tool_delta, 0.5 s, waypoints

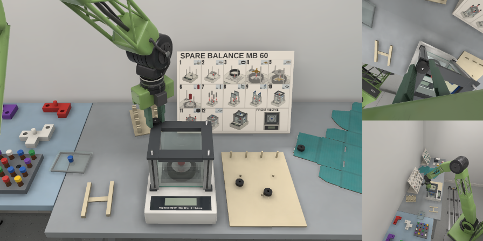R -83 614 730, 0 100 0, 78 0 62, 31. Base. Camera 814, -1 64 77, 100 1 0

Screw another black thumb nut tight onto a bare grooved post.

R499501486500500499504 B500500500
